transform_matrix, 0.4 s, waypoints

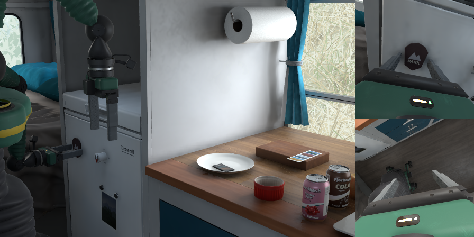R 325 -310 986, 0 0 -100, 0 -100 0, 110. L 493 451 695, 98 18 0, 18 -98 0, 85. Base. Camera -116 -1411 1307, 50 83 -24, 85 -52 0
right matrix: 1.000 0.000 -0.002 0.325 0.000 -1.000 0.001 -0.310 -0.002 -0.001 -1.000 0.986; gripper: 0.110
left matrix: 0.003 0.176 0.984 0.493 -0.003 -0.984 0.176 0.451 1.000 -0.003 -0.002 0.695; gripper: 0.085
base: 0.000 0.000 0.000

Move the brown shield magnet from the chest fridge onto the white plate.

left matrix: 0.006 0.176 0.984 0.497 -0.003 -0.984 0.176 0.452 1.000 -0.004 -0.005 0.695
